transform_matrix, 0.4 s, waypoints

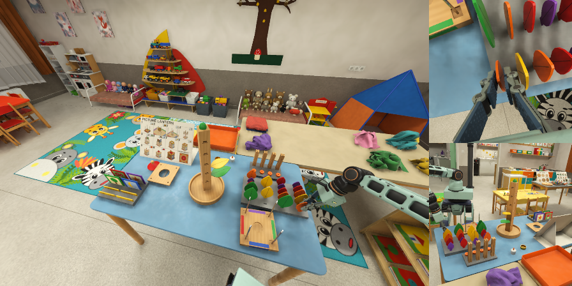R 529 -27 85, -9 29 -95, 95 31 0, 14. Base. Camera -7 179 793, 65 40 -64, 52 -85 0
matrix: -0.299 0.950 -0.092 0.529 0.905 0.313 0.288 -0.027 0.302 0.002 -0.953 0.085; gripper: 0.014
base: 0.000 0.000 0.000

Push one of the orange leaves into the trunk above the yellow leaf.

matrix: -0.291 0.952 -0.090 0.529 0.908 0.305 0.288 -0.027 0.301 0.002 -0.953 0.086; gripper: 0.000
